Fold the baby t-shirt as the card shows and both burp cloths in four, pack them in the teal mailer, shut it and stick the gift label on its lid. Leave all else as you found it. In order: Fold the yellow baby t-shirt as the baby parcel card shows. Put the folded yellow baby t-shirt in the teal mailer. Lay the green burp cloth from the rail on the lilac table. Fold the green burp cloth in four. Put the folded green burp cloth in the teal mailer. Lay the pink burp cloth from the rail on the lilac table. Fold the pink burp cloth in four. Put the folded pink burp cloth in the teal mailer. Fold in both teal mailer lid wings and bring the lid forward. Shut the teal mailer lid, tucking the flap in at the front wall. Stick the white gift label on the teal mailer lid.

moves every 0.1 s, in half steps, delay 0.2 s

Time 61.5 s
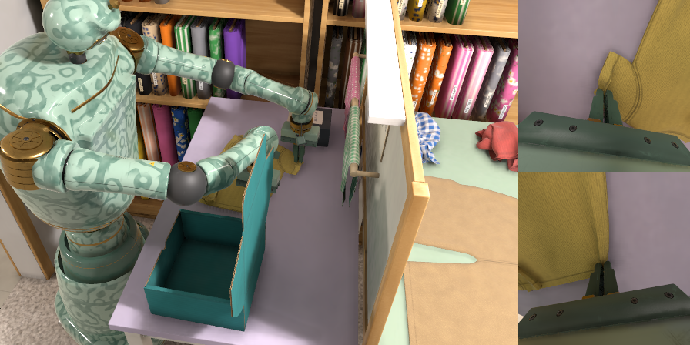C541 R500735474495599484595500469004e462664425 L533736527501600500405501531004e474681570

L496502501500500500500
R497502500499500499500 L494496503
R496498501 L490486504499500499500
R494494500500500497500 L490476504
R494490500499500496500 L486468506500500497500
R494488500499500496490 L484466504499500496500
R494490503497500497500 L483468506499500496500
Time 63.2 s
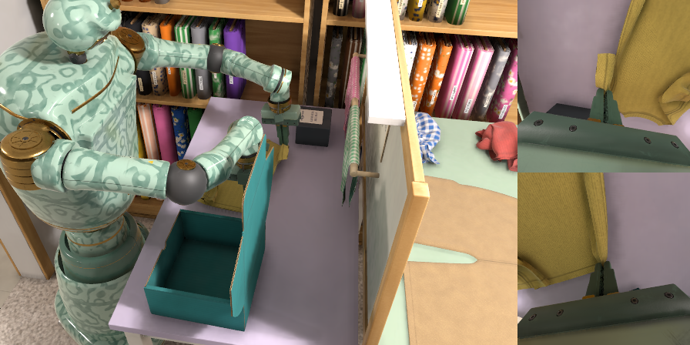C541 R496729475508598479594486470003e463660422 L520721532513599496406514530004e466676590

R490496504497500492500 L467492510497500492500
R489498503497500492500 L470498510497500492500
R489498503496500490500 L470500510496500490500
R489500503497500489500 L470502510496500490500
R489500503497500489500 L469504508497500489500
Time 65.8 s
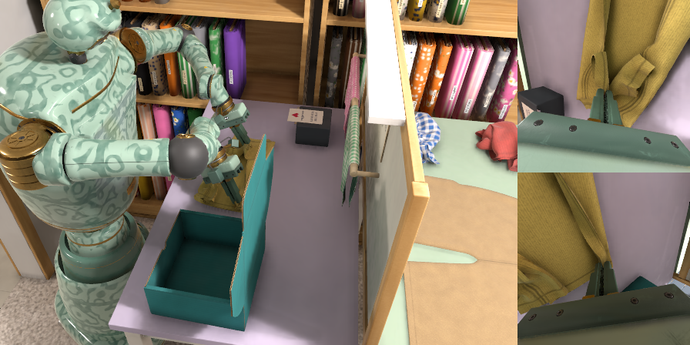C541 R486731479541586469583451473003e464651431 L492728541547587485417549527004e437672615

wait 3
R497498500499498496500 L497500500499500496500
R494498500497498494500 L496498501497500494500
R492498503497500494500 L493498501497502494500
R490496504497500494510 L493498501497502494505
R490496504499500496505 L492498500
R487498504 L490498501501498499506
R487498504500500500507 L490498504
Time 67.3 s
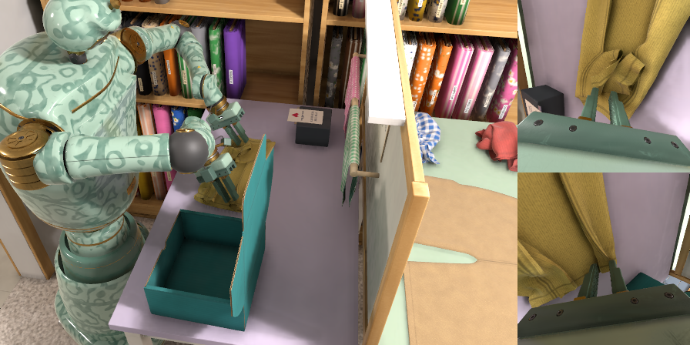C541 R482730480545583467581446475020e464650434 L489728542551585484420553526020e434669617

R492484503506500517500 L501480507499484518500
R492478503506500520500 L503472508499480521500
R490474501506500523500 L503468508497478523500
R490472501507500524504 L501470510497478525504
R492472503507500521500 L503476508497478525500
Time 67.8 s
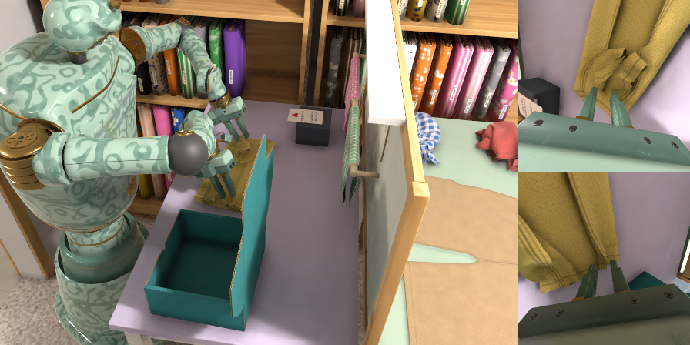C541 R480727481534590471587459473024e464648429 L489723543540591488410542514024e438669616

R493474501507500518500 L503482508497478523500
R493476501506500514500 L503490508497476517500
R492476500504500510500 L504494507497472511500
R492476500503498508500 L504496507497470508500
R492476500501498507503 L506496508499468507500
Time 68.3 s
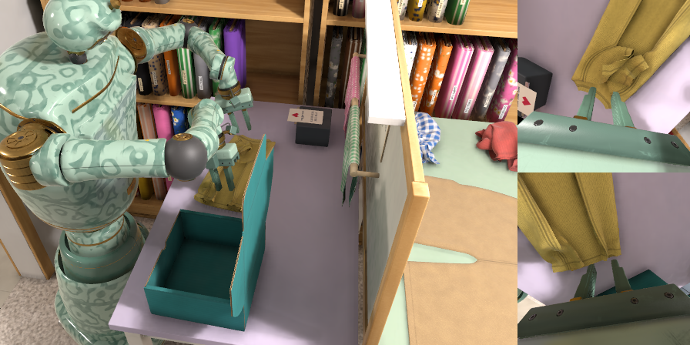C541 R478720481518595477592475471028e464646425 L490719546524597492403524494028e443668613

R492478500501500507500 L506498508499468507500
R492476500503500506500 L506498508499468507500
R492476500504498507500 L506498508497468506500
R490476499504498507500 L506498508497468506500
R490476499501498507500 L506498508499468507500
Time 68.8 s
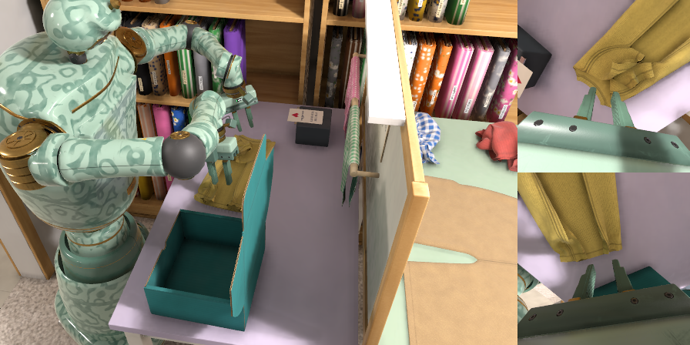C541 R476714481513597479594482472031e463643422 L492718548519598497408517466028e445668612

R492476497501498507503 L504498507499468507500
R490476499503498506500 L504498507499466507500
R490476499503500506500 L504498507497468508500
R492478497503500506500 L506496506497468506500
R492478497503498506500 L504498507497468506500
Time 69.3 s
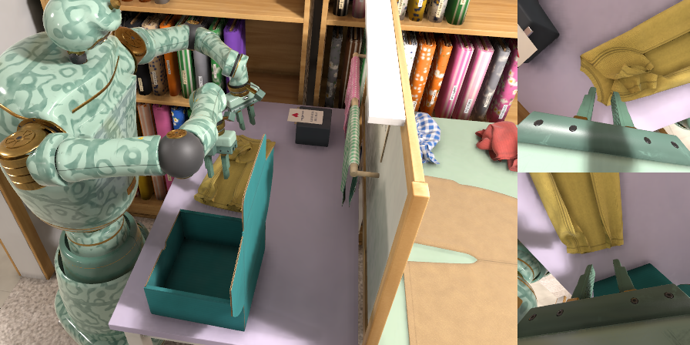C541 R473708481507598482596488473034e463640420 L493718550514599501421511440028e447668611

R492480497503498506500 L504498507497470506500
R492480497503500506503 L503498506499472507500
R493482499503500506500 L503500506499472507500
R493484499501498504500 L504498504497472506500
R493486499501498504500 L503498503497474506500
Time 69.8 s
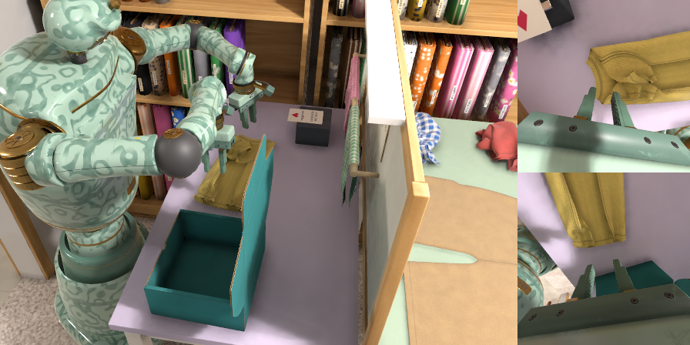C541 R472702480502599484596494473037e462637417 L494718551507600501440506420028e449667610

R493486499501500504500 L501498504499476504500
R496488499501500504500e500504494 L500498503499478504500
R496490499501500504503 L501498501499480504500
R496494499501500504500 L501500501499482504500
L499500501499484504500
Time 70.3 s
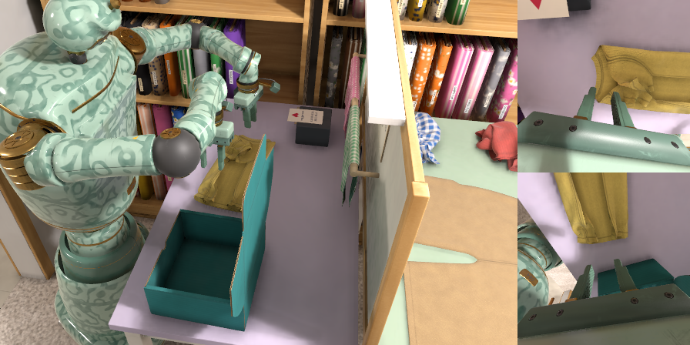C541 R470699480499599486597498474037e462637416 L495717552503600501459502409028e450666609

R497498500
L500498500500496500500
hold
hold
hold
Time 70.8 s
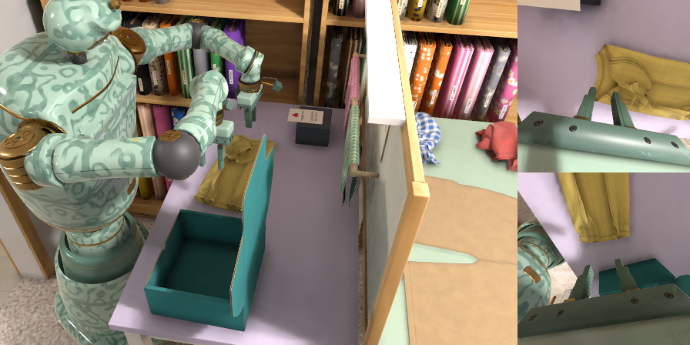C541 R470698480497599486597499474040e462637416 L495717553501600500468500405028e450666609

hold
R497496486501498501503 L499504501
R493492470503498500507 L499510501
R489488458504500499500 L499516501
R487486453503500500503 L500522503500498500497
R487486448503500500500 L500528506
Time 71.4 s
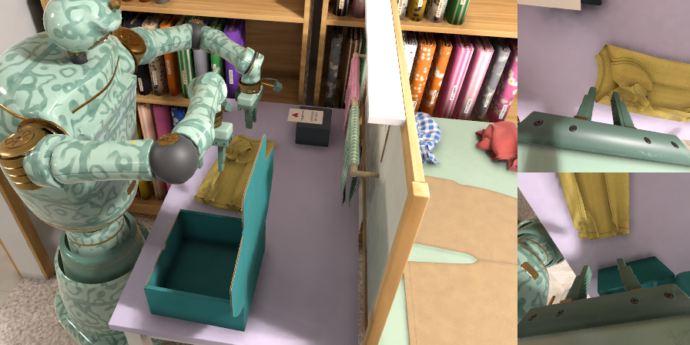C541 R469697475498599488597499475047e461637409 L495719553501600500468501405028e450667609

R487486442503500500504 L500530506
R485484436503500500500 L500528503500498500500
R485482433503500500503 L500522500
R485482433506500500500 L499518501
R483482432506502500504 L499516501
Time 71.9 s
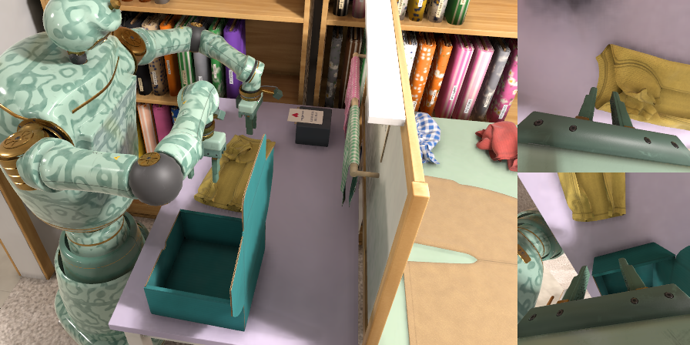C541 R466693459498600491597499475057e454634393 L496727554500600500469500405025e449670609

R483482429 L499516499
R485480431503500500503 L499514499
R485480433 L500514500
R483482435503500500504 L500512500
R485484436503500500500 L499512501
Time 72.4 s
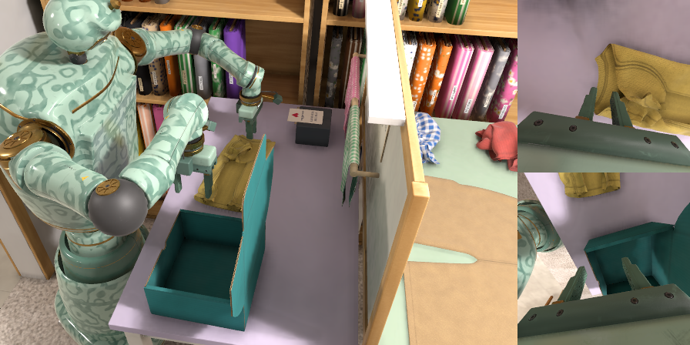C541 R462689442499600495597500475064e441633375 L496731554500600500469500405025e449671609

R486484438504500499503 L499510501
R487484445503500500500 L500508500
R487486450503500500504 L499506499
R490488456503500500500 L500506500
R492490463503500500500
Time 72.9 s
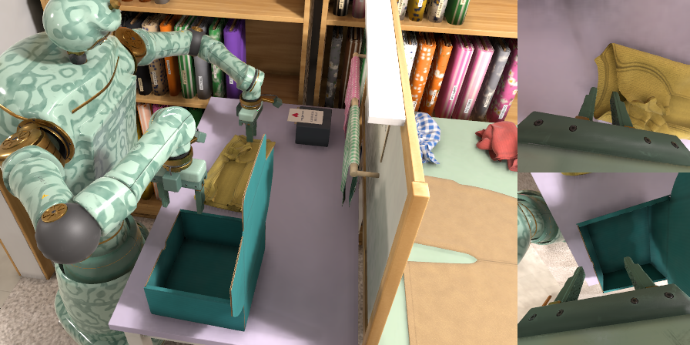C541 R458685426500600499597500475075e426633362 L496734554500600500469500405025e448673609

R493494479
L499500501
R500500500
hold
hold
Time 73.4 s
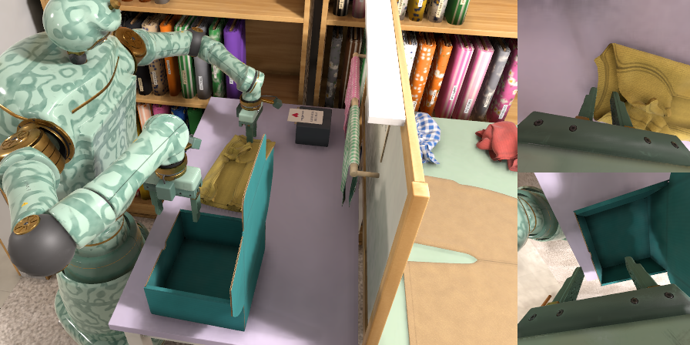C541 R457684421500600500597500475075e420634359 L496734554500600500469500405025e448673609

hold
L499500499
L499502499
L500504500
L500506500
L500506500
L497506500
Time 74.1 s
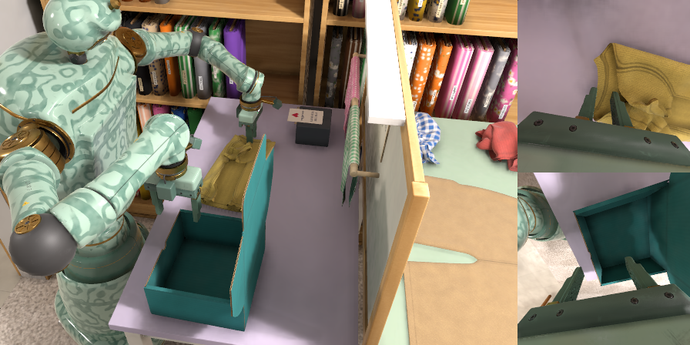C541 R457684421500600500597500475075e420634359 L496735554500600500469500405025e448673608

L499504499
L500504500500500500497
L500504500500500500496
L500504500500500500490
hold
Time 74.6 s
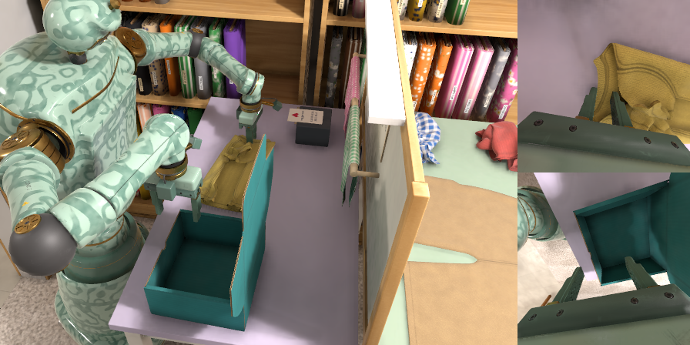C541 R457684421500600500597500475075e420634359 L496736554500600500469500405021e448674608

L499504501500500500509
hold
hold
hold
hold
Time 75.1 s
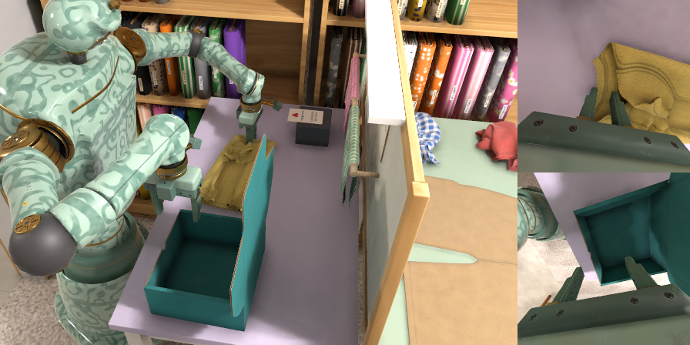C541 R457684421500600500597500475075e420634359 L496736554500600500469500405024e448674608

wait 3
L499504501501500501496
L499504499
L499504499500500500492
L499504499
L499504499500500500497
L497504497
L497506497501500499497
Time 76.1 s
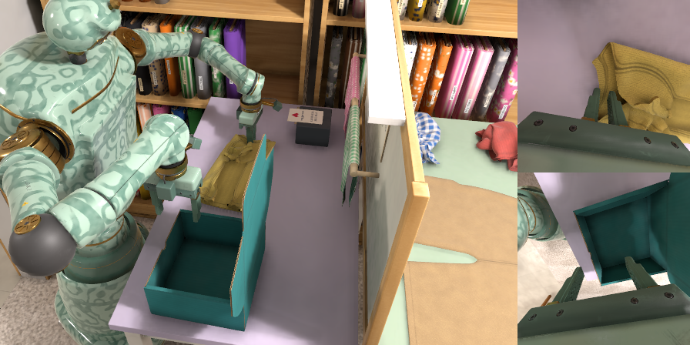C541 R457684421500600500597500475075e420634359 L496736553500600499469499405012e448674608

L499506496
L497504497500500500497
hold
L499506499
L497504497
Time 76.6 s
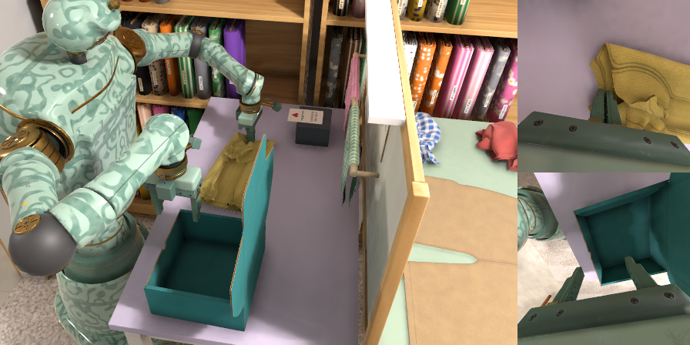C541 R457684421500600500597500475075e420634359 L495736552500600500469500405003e449674608

L499504496
hold
hold
hold
L499498499
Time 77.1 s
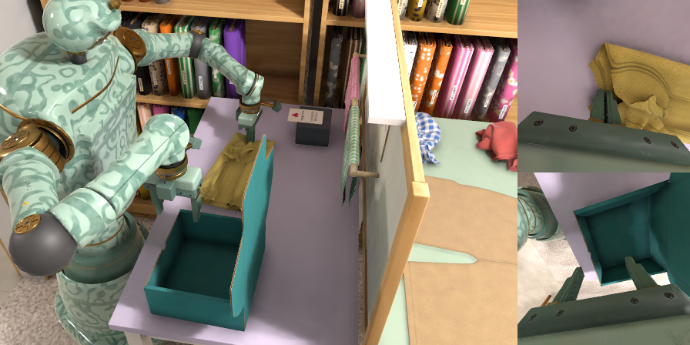C541 R457684421500600500597500475075e420634359 L495736552500600500469500405002e449674608

L497494497503500500500
L497484494
L496474490503500500500
L494466489503500500500
L496464487504500499500
L496466487
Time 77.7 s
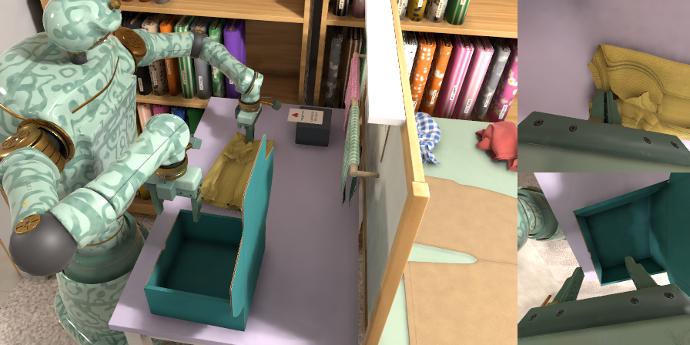C541 R457684421500600500597500475075e420634359 L494732550500600502469502405003e451673607

L494468486503500500500
L493468484504500499500
L493468482504500499500
L492468477504500499500
L492468475506500500500
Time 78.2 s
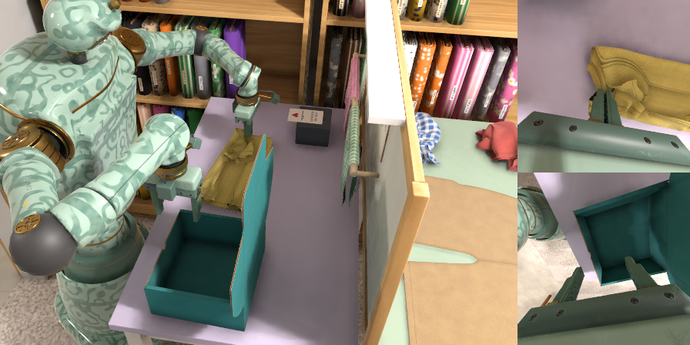C541 R457684421500600500597500475075e420634359 L493723546502600505469505405003e454670605

L490470473507500499500
L489472472507500499500
L490474470506500497500
L490474467506500497500
L489478466506502500500
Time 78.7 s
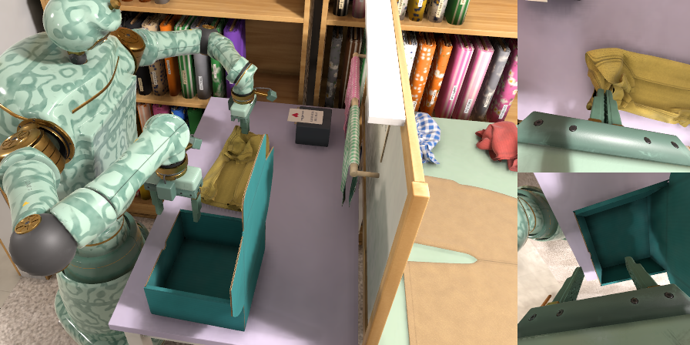C541 R457684421500600500597500475075e420634359 L491715539503599511470511405003e461667600

L489480466506500500500
L487482465507500499500
L486482460507500499500
L486482458507500499500
L486484458506500497500
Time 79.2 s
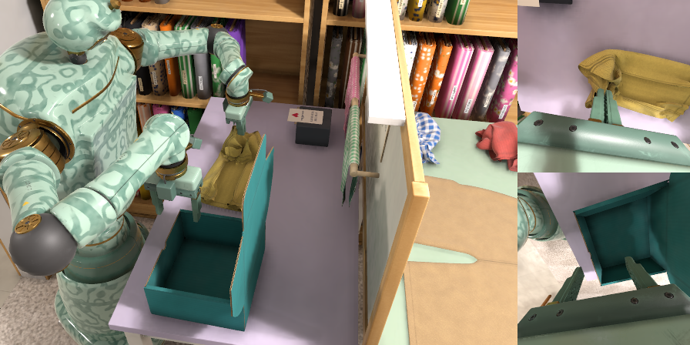C541 R457684421500600500597500475075e420634359 L488710530505599517469517406002e470662591

L486490458506500497500e530488453
L486494458507500499500e530490451
L485498456507500499500
L485500456507500499500
L486502455506500497500
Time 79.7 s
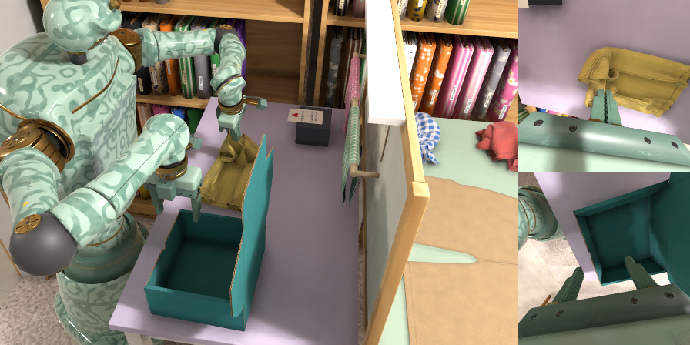C541 R457684421500600500597500475075e420634359 L484708519507597523470524408002e478658579

L485506453506500497500
L483510455506500497500
L485510456507500499500e516502442
L487510459506500500500
L487512462506500500500
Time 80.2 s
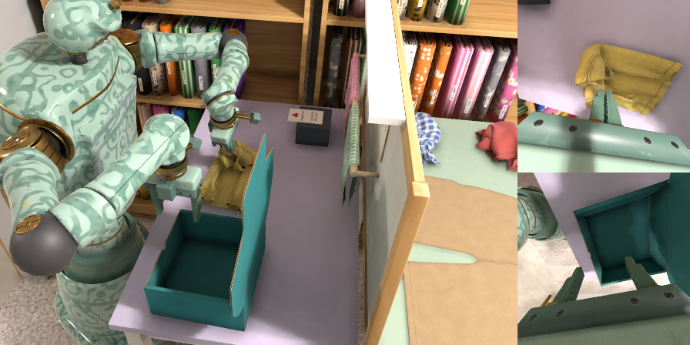C541 R457684421500600500597500475075e420634359 L481710507509595529471530409002e483655563

L487514465506500497500
L487516467506500497500
L487520467506500497500
L490524467506500497500
L489526469504500499500
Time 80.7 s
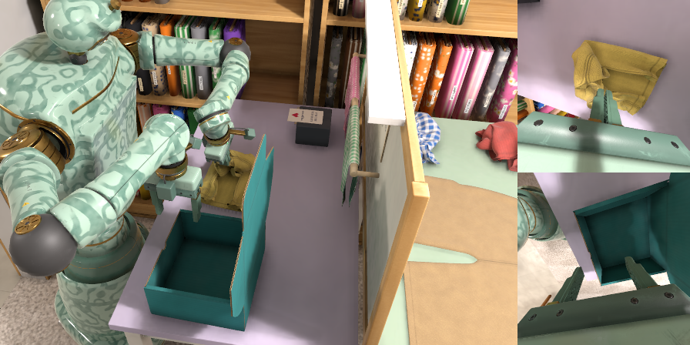C541 R457684421500600500597500475075e420634359 L478714498510593534471536411002e485656550

L489526472504500499500e496522459
L492524475504500499500
L493520479504500499500
L494514486504502499500
L496508490504502499500
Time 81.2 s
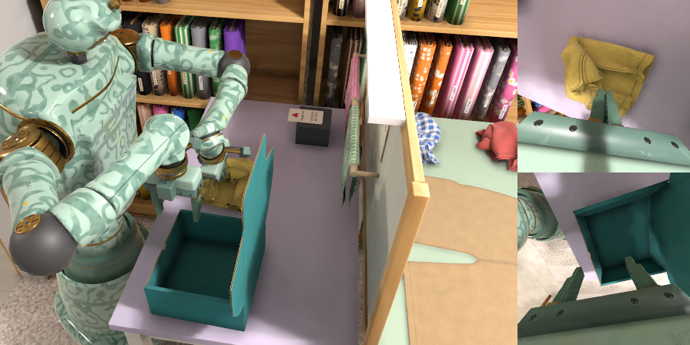C541 R457684421500600500597500475075e420634359 L476721491512591539472541413002e484660540

L499504496
hold
L499500501
hold
hold
hold
